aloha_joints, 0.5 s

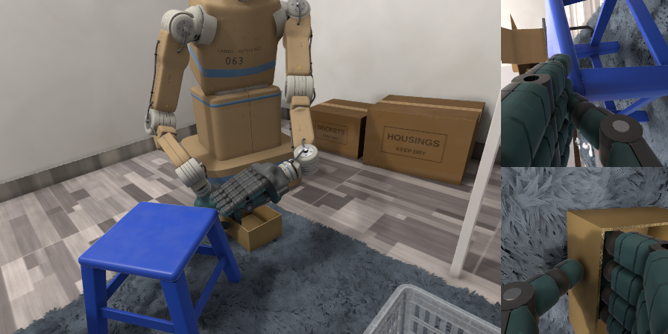R joints 20 23 89 -134 84 79, 432 -248 80, -9 41 -91, -19 89 42, 3, tips 0 -15 181, 43 14 184, 14 14 184, -14 14 184, -43 14 184. L joints 72 -10 27 -103 58 75, 639 -297 275, -1 -96 -30, 0 30 -96, 0, tips 0 -13 180, 43 -25 197, 14 -25 197, -14 -25 197, -43 -25 197. Torso joints 11. Camera 1331 -534 739, -83 37 -43, 43 90 -7
[1.257, -0.181, 0.476, -1.801, 1.016, 1.307, 0.00, 0.000, -0.013, 0.180, 0.043, -0.025, 0.197, 0.014, -0.025, 0.197, -0.014, -0.025, 0.197, -0.043, -0.025, 0.197, 0.342, 0.404, 1.546, -2.343, 1.460, 1.385, 0.02, 0.000, -0.015, 0.181, 0.043, 0.014, 0.184, 0.014, 0.014, 0.184, -0.014, 0.014, 0.184, -0.043, 0.014, 0.184, 0.011]

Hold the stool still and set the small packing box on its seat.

[1.234, -0.185, 0.538, -1.839, 1.032, 1.355, 0.00, 0.000, -0.041, 0.159, 0.043, -0.014, 0.195, 0.014, -0.017, 0.196, -0.014, -0.017, 0.196, -0.043, -0.014, 0.195, 0.340, 0.424, 1.565, -2.325, 1.473, 1.393, 0.00, 0.000, -0.008, 0.177, 0.043, 0.010, 0.182, 0.014, 0.010, 0.182, -0.014, 0.010, 0.182, -0.043, 0.010, 0.182, 0.011]
